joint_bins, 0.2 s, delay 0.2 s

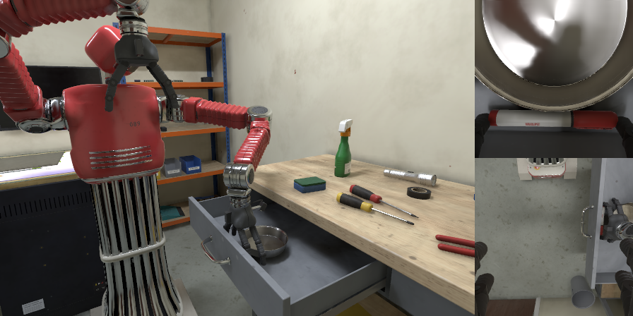R joints 129 6 -94 75 123 -98 -19, 470 46 1174, 0 0 -100, 0 100 0, 126, tips 18 -74 147, 18 74 147, -18 74 147, -18 -74 147. L joints 85 48 -104 94 -100 69 49, 518 276 733, 0 0 -100, 100 0 0, 126, tips 19 89 137, 18 -89 137, -18 -73 145, -18 73 145. Torso joints 383. Camera 1121 -41 1179, -86 45 -23, 47 88 -3

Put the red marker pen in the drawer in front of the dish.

128 128 128 128 128 128 128 255 128 128 128 128 128 128 128 128 128 128 128 128 128 128 128 128 128 128 128 255 128 128 128 128 128 128 128 128 128 128 128 128 128
